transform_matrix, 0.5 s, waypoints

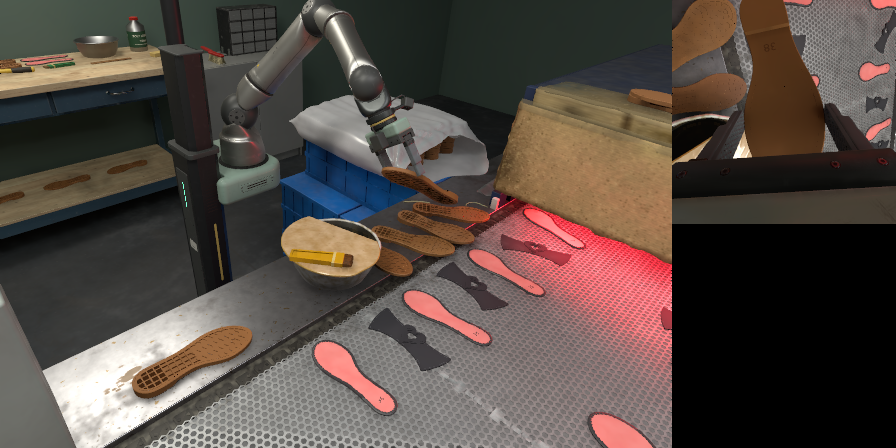R 92 -633 280, 12 -53 -84, -8 -85 52, 85. Base. Camera -686 -1212 733, 59 61 -53, 73 -68 3
matrix: 0.989 -0.083 0.121 0.092 -0.006 -0.848 -0.530 -0.633 0.147 0.524 -0.839 0.280; gripper: 0.085
base: 0.000 0.000 0.000

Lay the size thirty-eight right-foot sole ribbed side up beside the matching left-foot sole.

matrix: 0.992 0.076 -0.105 -0.107 0.005 -0.831 -0.557 -0.634 -0.130 0.552 -0.824 0.312; gripper: 0.079
